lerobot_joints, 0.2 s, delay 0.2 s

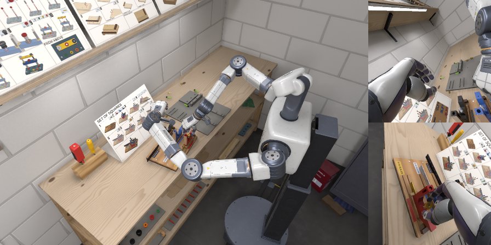R joints 102 32 -119 107 60 -40 57, 546 -47 91, -1 -1 -100, 81 59 -1, 13, tips 15 27 124, 16 66 126, 6 44 72, -10 40 64, -22 39 57. L joints 75 20 -57 59 120 -58 -59, 683 -20 264, 11 -57 -82, -14 80 -58, 18, tips 15 -31 124, 21 -64 125, 4 -63 125, -12 -64 122, -27 -66 110. Torso joints 727. Base. Camera 172 970 1253, 26 -67 -70, -93 -36 -1
{"right_j1.pos": 101.5, "right_j2.pos": 31.8, "right_j3.pos": -118.8, "right_j4.pos": 107.2, "right_j5.pos": 59.8, "right_j6.pos": -40.0, "right_j7.pos": 56.9, "right_grip.pos": 14, "right_thumb_x.pos": 14.7, "right_thumb_y.pos": 26.9, "right_thumb_z.pos": 124.5, "right_index_x.pos": 15.6, "right_index_y.pos": 65.9, "right_index_z.pos": 125.6, "right_middle_x.pos": 6.4, "right_middle_y.pos": 44.0, "right_middle_z.pos": 71.5, "right_ring_x.pos": -9.8, "right_ring_y.pos": 39.7, "right_ring_z.pos": 63.6, "right_little_x.pos": -21.6, "right_little_y.pos": 38.7, "right_little_z.pos": 57.5, "left_j1.pos": 74.6, "left_j2.pos": 19.7, "left_j3.pos": -57.2, "left_j4.pos": 58.6, "left_j5.pos": 120.1, "left_j6.pos": -57.8, "left_j7.pos": -59.3, "left_grip.pos": 19, "left_thumb_x.pos": 14.8, "left_thumb_y.pos": -30.6, "left_thumb_z.pos": 124.2, "left_index_x.pos": 20.8, "left_index_y.pos": -63.6, "left_index_z.pos": 125.4, "left_middle_x.pos": 3.6, "left_middle_y.pos": -63.4, "left_middle_z.pos": 125.1, "left_ring_x.pos": -12.2, "left_ring_y.pos": -63.6, "left_ring_z.pos": 121.9, "left_little_x.pos": -27.2, "left_little_y.pos": -65.8, "left_little_z.pos": 109.7, "t1.pos": 727.5, "forward.pos": 0.0, "left.pos": 0.0, "turn_left.pos": 0.0}

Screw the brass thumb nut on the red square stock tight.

{"right_j1.pos": 100.8, "right_j2.pos": 31.5, "right_j3.pos": -117.7, "right_j4.pos": 107.4, "right_j5.pos": 56.5, "right_j6.pos": -43.6, "right_j7.pos": 63.9, "right_grip.pos": 0, "right_thumb_x.pos": 15.2, "right_thumb_y.pos": 35.5, "right_thumb_z.pos": 122.9, "right_index_x.pos": 16.1, "right_index_y.pos": 57.2, "right_index_z.pos": 123.9, "right_middle_x.pos": 6.1, "right_middle_y.pos": 43.4, "right_middle_z.pos": 73.0, "right_ring_x.pos": -9.8, "right_ring_y.pos": 40.7, "right_ring_z.pos": 65.8, "right_little_x.pos": -20.7, "right_little_y.pos": 39.2, "right_little_z.pos": 58.3, "left_j1.pos": 74.6, "left_j2.pos": 19.7, "left_j3.pos": -57.2, "left_j4.pos": 58.6, "left_j5.pos": 120.1, "left_j6.pos": -57.9, "left_j7.pos": -59.3, "left_grip.pos": 19, "left_thumb_x.pos": 14.8, "left_thumb_y.pos": -30.6, "left_thumb_z.pos": 124.2, "left_index_x.pos": 20.8, "left_index_y.pos": -64.4, "left_index_z.pos": 125.1, "left_middle_x.pos": 3.6, "left_middle_y.pos": -63.5, "left_middle_z.pos": 125.1, "left_ring_x.pos": -12.1, "left_ring_y.pos": -63.6, "left_ring_z.pos": 121.9, "left_little_x.pos": -27.2, "left_little_y.pos": -66.0, "left_little_z.pos": 109.8, "t1.pos": 727.1, "forward.pos": 0.0, "left.pos": -0.1, "turn_left.pos": 0.0}
